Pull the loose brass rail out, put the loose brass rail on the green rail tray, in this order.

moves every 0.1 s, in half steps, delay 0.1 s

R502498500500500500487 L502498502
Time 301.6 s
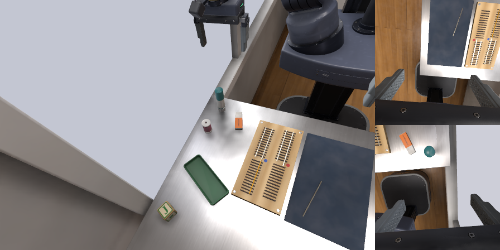C554 R504593376500600500411500546110e548506434 L570579296500600500411500546110e639511332

R502500490498500502500
R505502474496500502475
R510504454494500504500
R511506434492500506471
R514512417488500505500
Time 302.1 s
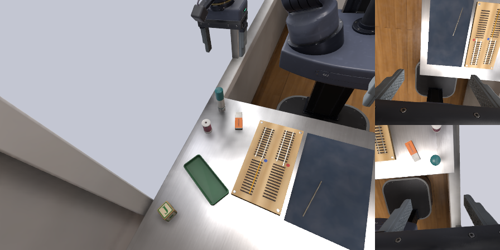C554 R505594366497600496411500546073e545506431 L570579297500600500411500546110e639511332

R514516407486500507487
R516518405486500507500
R519520403486500507487
R516522405486500507500
R517524403484500507488
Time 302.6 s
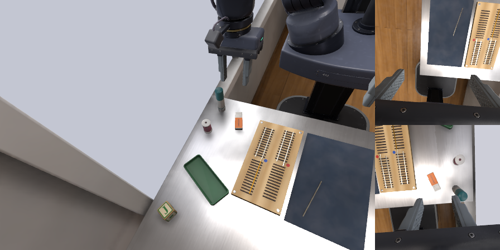C554 R509600340491598484411500546047e536507417 L570579296500600500411500546110e639511332

R516528407484500507500
R516532409486500507487
R516534407486500509500
R514538407484500509488 L502500500
R512542412484500507500
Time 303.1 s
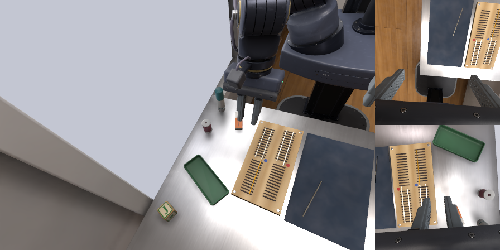C554 R513609315485594471412500547010e531511398 L570579296500600500411500546110e639511332

R510548416486500507500
R505550426488500507500
R503550440492500506500
R498542460494500502500
R495532476
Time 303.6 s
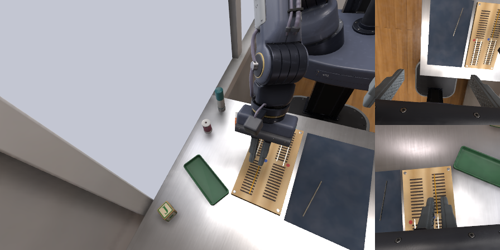C554 R514622297481591463412500547010e531518379 L570579296500600500411500546110e639511332

R496520490
R500508496500500502500
hold
hold
hold
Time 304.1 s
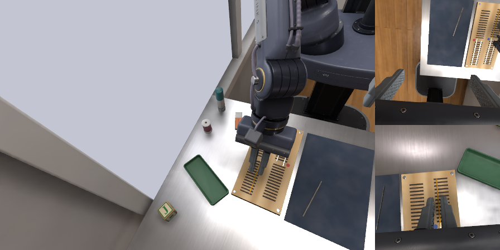C554 R513625295480591463412500547010e531520376 L570579296500600500411500546110e639511332

hold
hold
R502496504
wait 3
R498518494
R495538486
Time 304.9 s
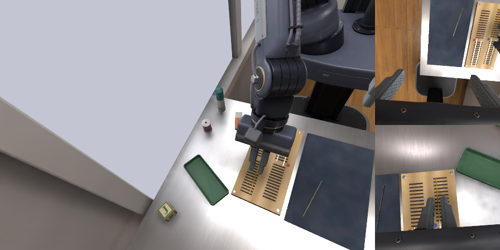C554 R513625295480591463412500547010e531520375 L570579296500600500411500546110e639511332

R493542486
R495532488
R498520492
R500512498
hold
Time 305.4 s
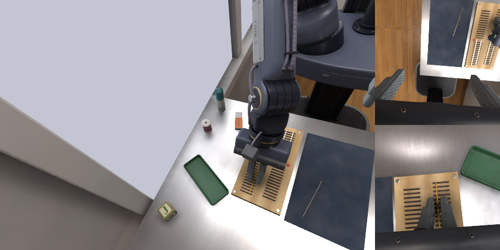C554 R512634292480591463412500547010e530525369 L570579296500600500411500546110e639511332

hold
R502498500500500500490
hold
hold
hold
hold
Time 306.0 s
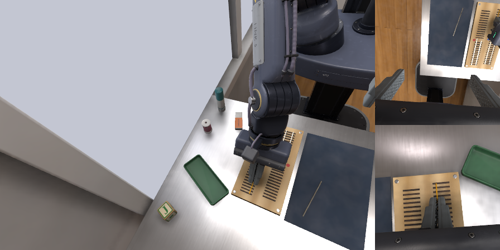C554 R512634292480591463412500547001e530525369 L570579296500600500411500546110e639511332

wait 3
R500498500
R500498498
R498498496
R496498492
R494498490
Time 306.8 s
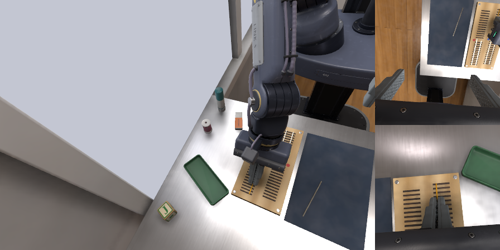C554 R512634291480591463412500547001e530526369 L570579296500600500411500546110e639511332

R491498484
R493498486
R495494488
R496486492
R498476494
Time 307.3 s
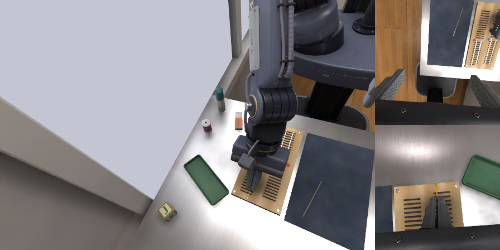C554 R509633288480591463412500547001e528527368 L570579296500600500411500546110e639511332

R498466496
R500464498
R500474500
hold
hold
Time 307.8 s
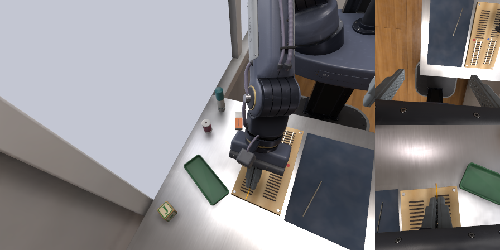C554 R509627287480591463412500547001e528525371 L570579296500600500411500546110e639511332

hold
R494494504500492500500
R484490505500482500500
R472490505500474500500 L502498502
R468492506500468502500
R464492506498466502500
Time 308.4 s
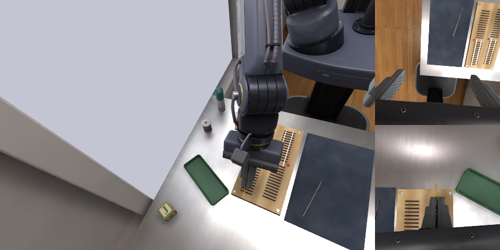C554 R505625287486591461406500533001e520528376 L570579296500600500411500546110e639511332

R466492506498466500500
R464496508500466500500
R466500508500466502500
R466502506500466502500
R466502506500466502500
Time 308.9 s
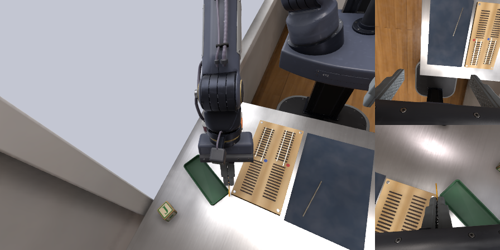C554 R495625289498590457400499502001e507536383 L570579296500600500411500546110e639511332

R466506508498466502500
R466510508498466502500
R500498504500500500500
hold
hold
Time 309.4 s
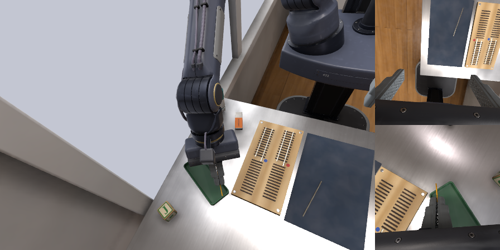C554 R491625290503590457401498488001e504539385 L570579296500600500411500546110e639511332

hold
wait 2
Re511492488
Re525480479
R502498500e531478473
Re531480475 L502500500
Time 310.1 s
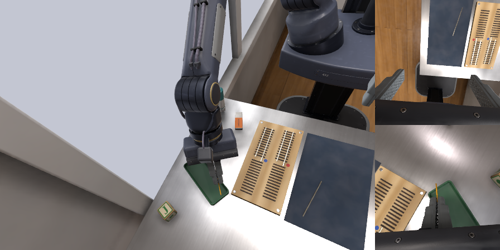C554 R490625290503590457401498489001e507536383 L570579297500600500412500547110e639510333

R502498500e531482475
Re531482475
Re531486475
Re529488475
hold
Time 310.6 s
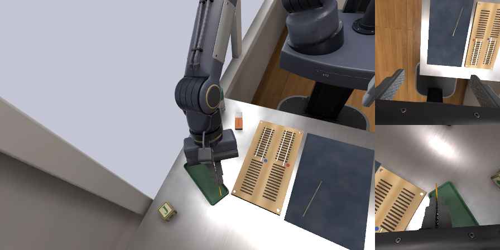C554 R490625290503590457401498489001e517531376 L570579297500600500411500546110e639511332

R502498500
hold
L504498500
L504498500
R500498502500498500500
R492502504500490502500
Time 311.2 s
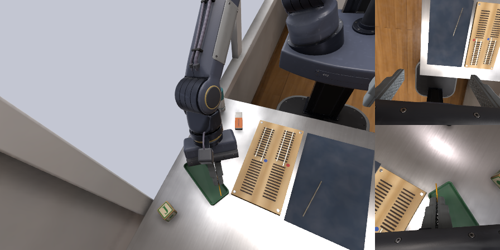C554 R490625290503590457401498488001e517530376 L570579296500600500411500546110e639510332

R480508507500480502500
R474516509500474502500
R474520509500472500500
R484522505500476500500
R492522504500482502500
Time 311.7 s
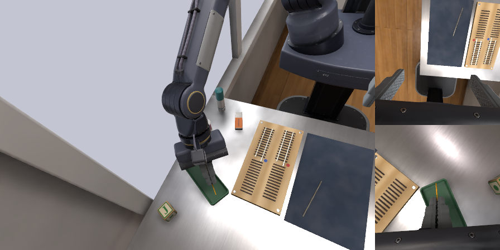C554 R484629291511591459405497469001e509538376 L570579296500600500411500546110e639510332

R500524502500490502500
R502522500
R502518500
R502512500
R502508502
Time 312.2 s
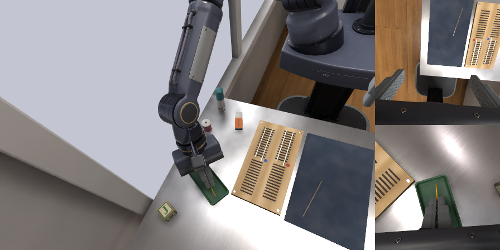C554 R484635291513591460407497463001e508541375 L570579296500600500411500546110e639510332

R502504502
hold
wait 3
R504498500
hold
hold
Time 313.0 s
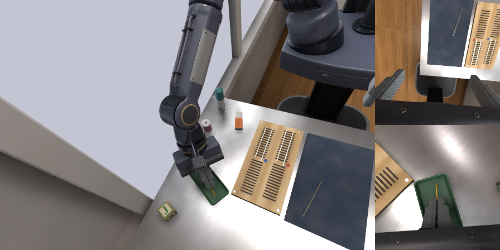C554 R484636291513591460407496463001e507542375 L570579296500600500411500546110e639510332

R502498500500500500510
R502498500500500500508
hold
hold
hold
R502490502
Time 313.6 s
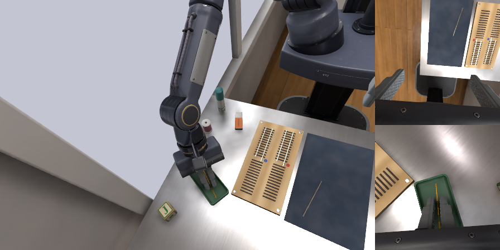C554 R484636291513591460407497463008e507542375 L570579296500600500411500546110e639510332

R504478504500500500510
R508460508
R511442515500500500527
R517428523
R523414531500500500540
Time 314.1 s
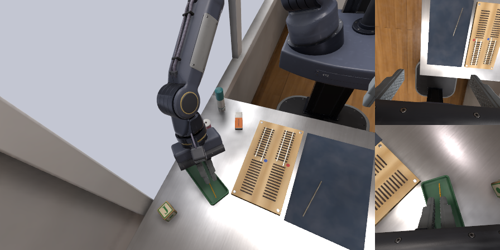C554 R486625294513591460407497463018e510534380 L570579296500600500411500546110e639510332

R525420531500500500532
R521436525
R513462517
hold
hold
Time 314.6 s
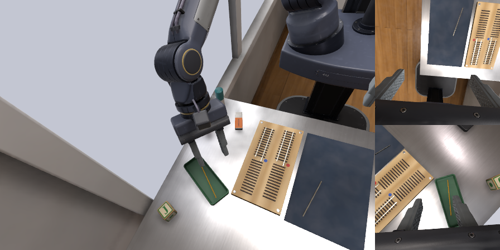C554 R490611300513591460407496463050e515525387 L570579296500600500411500546110e639511332

hold
hold
hold
hold
hold
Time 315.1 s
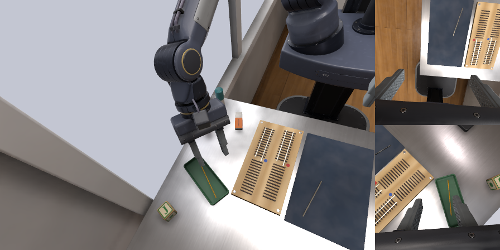C554 R490611300513591460407497463050e515525387 L570579296500600500411500546110e639511332

hold
hold
hold
hold
hold
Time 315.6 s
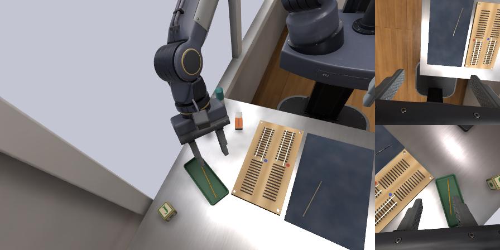C554 R490611300513591460407497463050e515525387 L570579296500600500411500546110e639510332

done
